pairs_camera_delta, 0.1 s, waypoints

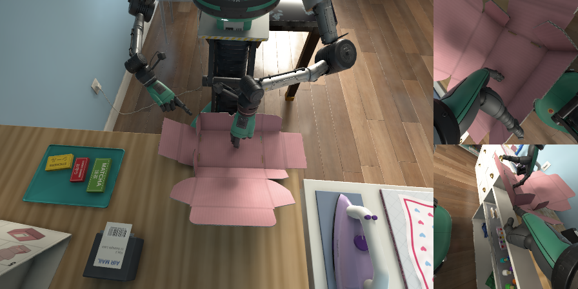R -183 -148 929, 10 53 84, 76 50 -41, 0, tips 31 83 87, 28 145 95, 6 41 64, -10 38 59, -24 37 54. L 89 -58 832, 20 4 98, 33 -94 -3, 96, tips 17 31 114, 17 -105 123, 4 -107 125, -10 -38 59, -26 -36 54. Base. Camera 1551, -2 -47 -88

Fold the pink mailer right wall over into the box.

R: position x=+53 y=+5 z=-5 rotation rx=+0.5 ry=-0.1 rz=+0.2 thumb thumb_x=+0 thumb_y=+0 thumb_z=+0 index index_x=-1 index_y=+1 index_z=-1 middle middle_x=+0 middle_y=-1 middle_z=+0 ring ring_x=+0 ring_y=-1 ring_z=+1 little little_x=+0 little_y=-1 little_z=+1 | L: position x=+2 y=+1 z=+9 rotation rx=+2.5 ry=+0.7 rz=-0.3 thumb thumb_x=+0 thumb_y=+1 thumb_z=+0 index index_x=+0 index_y=-1 index_z=+0 middle middle_x=+1 middle_y=-9 middle_z=-1 ring ring_x=+0 ring_y=+0 ring_z=+0 little little_x=+0 little_y=+1 little_z=+1 | base forward=+0 left=+0 turn_left=+0.0
